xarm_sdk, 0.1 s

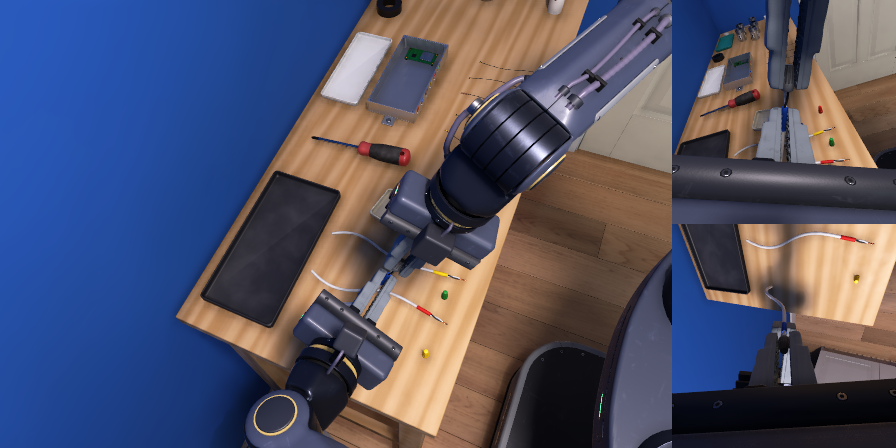R 489 72 245, 37 24 -90, -92 -3 -39, 10. L 506 91 207, -5 -95 -31, -93 16 -34, 5. Camera 391 322 811, 29 -41 -86, -90 -42 -11
right.set_servo_cartesian([489.3, 72.5, 244.5, -156.8, 12.0, -83.2])
right.set_gripper_position(75)
left.set_servo_cartesian([506.1, 91.1, 206.6, -132.9, -62.6, -143.5])
left.set_gripper_position(36)

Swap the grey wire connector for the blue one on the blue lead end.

right.set_servo_cartesian([488.3, 73.5, 244.8, -154.3, -1.5, -54.8])
right.set_gripper_position(0)
left.set_servo_cartesian([506.2, 90.9, 206.6, -133.0, -62.5, -143.3])
left.set_gripper_position(0)
